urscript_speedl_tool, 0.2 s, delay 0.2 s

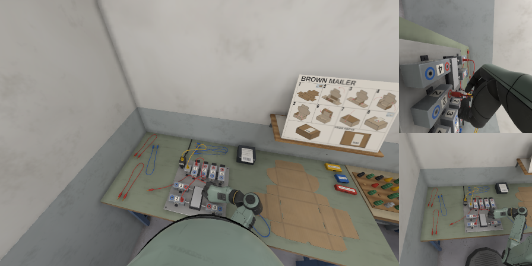R 67 800 342, -17 66 73, -98 -10 -14, 7, tips 22 37 129, 24 75 131, 8 52 87, -13 49 77. Base. Head 7 46. Camera 893, 0 72 70, 100 0 0

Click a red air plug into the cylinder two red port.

speedl(in_tool([0.003, 0.000, 0.003, 0.00, 0.00, 0.00]), a=5)
rq_move(254)
set_thumb([0.003, 0.023, 0.000])
set_index([0.005, -0.021, 0.000])
set_middle([0.000, 0.000, 0.000])
set_ring([0.000, 0.000, 0.000])
set_base([0.000, 0.000, 0.00])
set_head([0.00, 0.00])
